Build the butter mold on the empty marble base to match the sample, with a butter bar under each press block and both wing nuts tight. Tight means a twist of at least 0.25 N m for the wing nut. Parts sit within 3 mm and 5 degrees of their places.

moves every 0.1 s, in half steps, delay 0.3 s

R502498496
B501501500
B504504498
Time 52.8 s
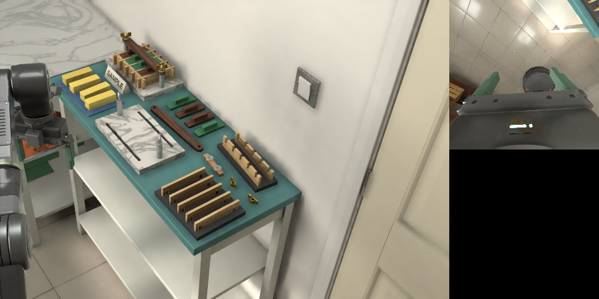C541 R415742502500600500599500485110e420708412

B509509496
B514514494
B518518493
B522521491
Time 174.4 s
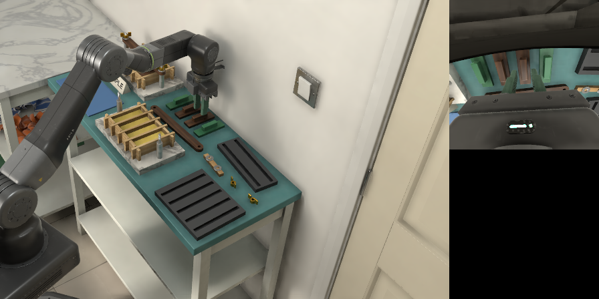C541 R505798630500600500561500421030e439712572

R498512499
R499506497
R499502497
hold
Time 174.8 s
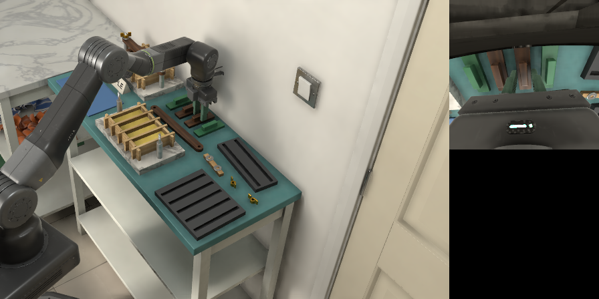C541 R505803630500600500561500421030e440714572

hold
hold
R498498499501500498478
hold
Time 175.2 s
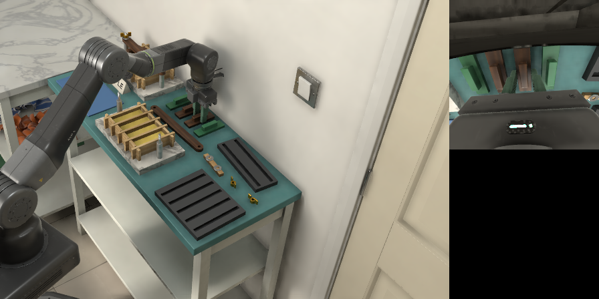C541 R505804630500600500561500421030e440714572

R498498499500500500500
hold
hold
hold
R497492497
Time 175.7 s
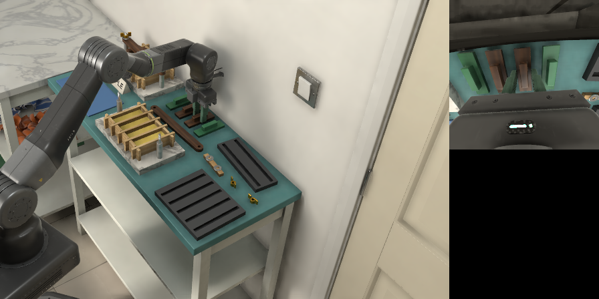C541 R505804630500600500561500421015e439714572

R494476493
R487460484
R472448469
R458442455
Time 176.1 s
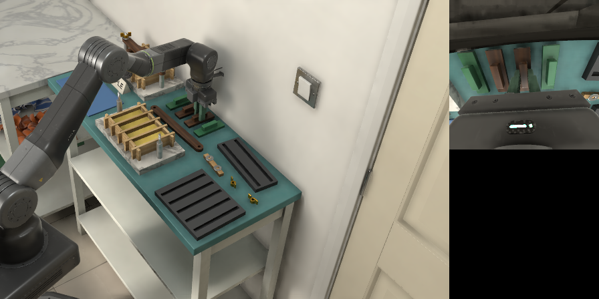C541 R505803630500600500561500421015e439713572

R448440442
R441446434
R435460428
R430476423
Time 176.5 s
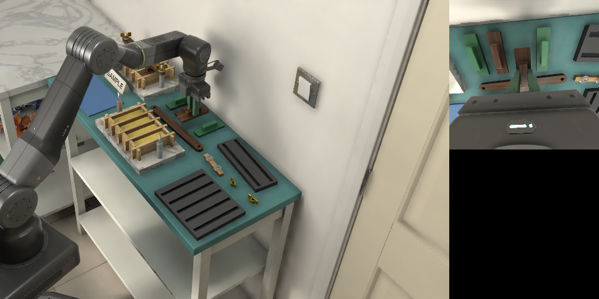C541 R498792623501600500561500421015e434703566

R429488421
R430494423
R436496430
R445498440
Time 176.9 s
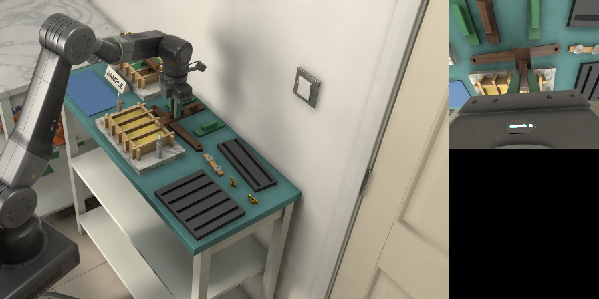C541 R482785605501600500561500421015e420684549

R458504455
R471510466
R481510479500502500500
R490506487
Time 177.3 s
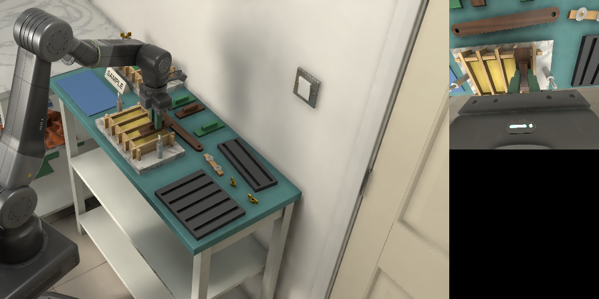C541 R470785592501600500561500421015e412677539

R496500494
hold
R498498499
hold
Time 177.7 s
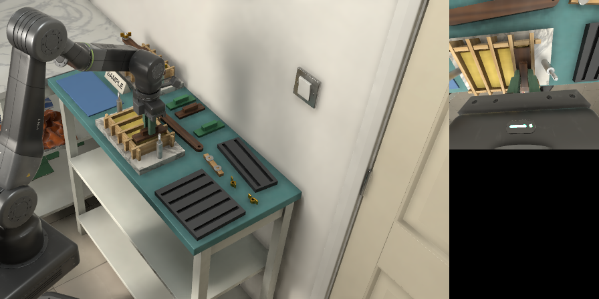C541 R467787589501600500560500420015e410676537

R498502499
R500512500
R500520500
R501518498
R499512497
R499506497
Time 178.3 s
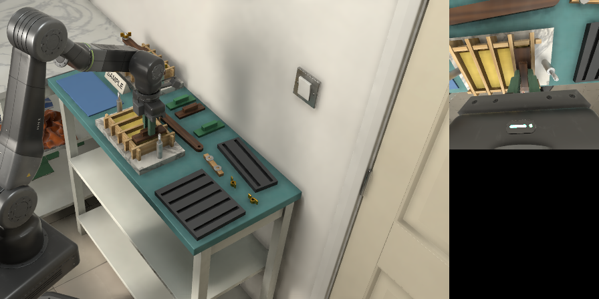C541 R467788589500600500560500420015e411677539

R498502499
hold
hold
R498500499500500500515
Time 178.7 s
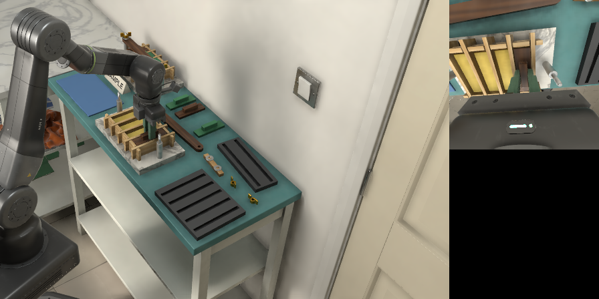C541 R467791589500600500560500420015e412677539

R498500499500500500513
hold
hold
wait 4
R501492498
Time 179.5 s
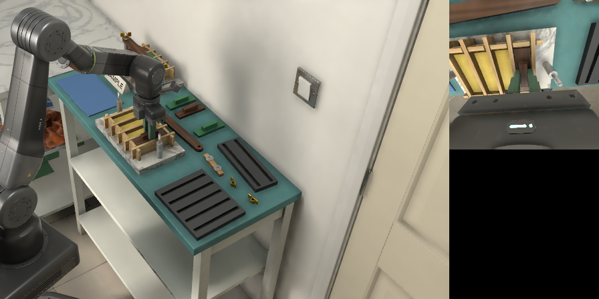C541 R467791589500600500560500420021e412677539

R501474498
R505462509
R518464535
R532478563
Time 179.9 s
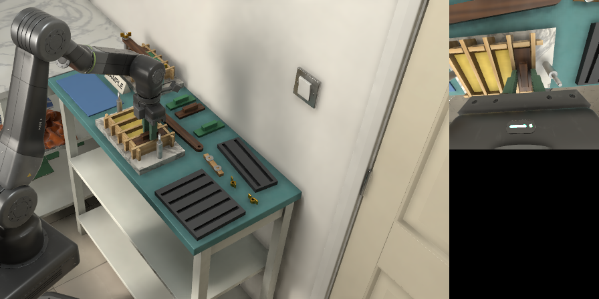C541 R468789589500600500560500420028e411677538

R544498581
R549514592
R550524594
R551524592
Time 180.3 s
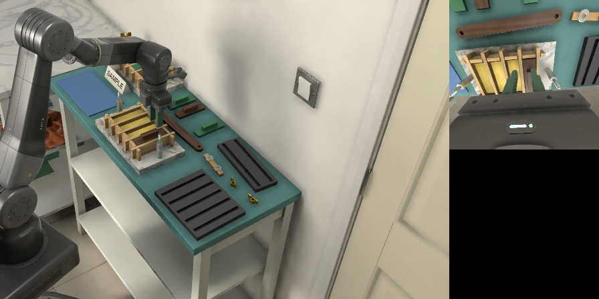C541 R474784601500600500560500420028e415681546

R551524592
R550522590503502499500
R544522581
R538518570
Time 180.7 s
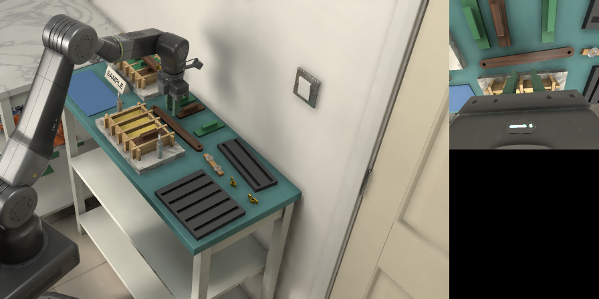C541 R486790622500600499560499420028e425695562

R529514555
R521510539
R513504525
R507502514
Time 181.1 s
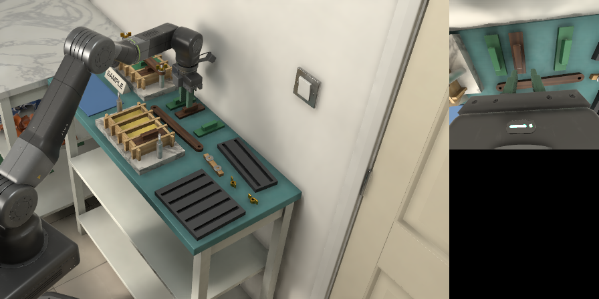C541 R494794638500600500559500420028e432709574

hold
hold
hold
R499508497
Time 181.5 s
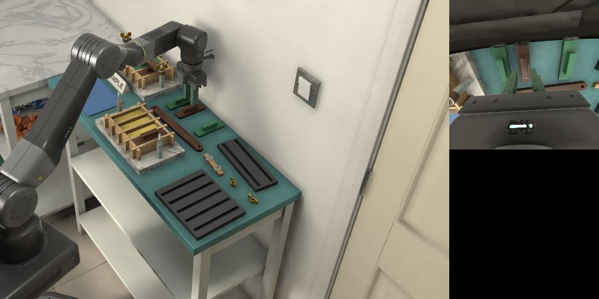C541 R497795642500600500559500420028e434714576

R501520498500498500500
R501528498
R499530497
R499524497
R499518497
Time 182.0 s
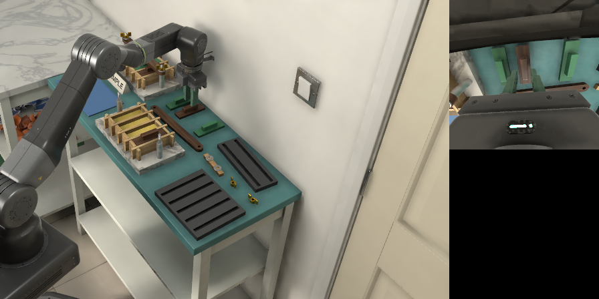C541 R497798642500600500560500420028e435715577

R499512497
R498506499
R498502499
hold
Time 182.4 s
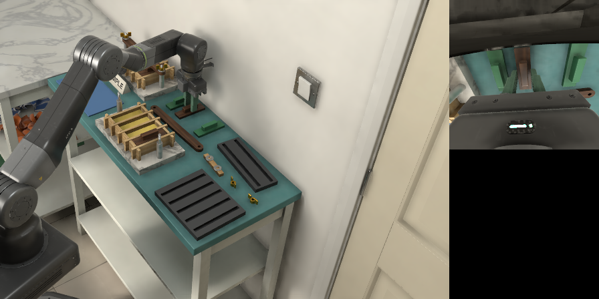C541 R497803641500600500560500420028e435716578

hold
hold
R499498497500500500480
hold
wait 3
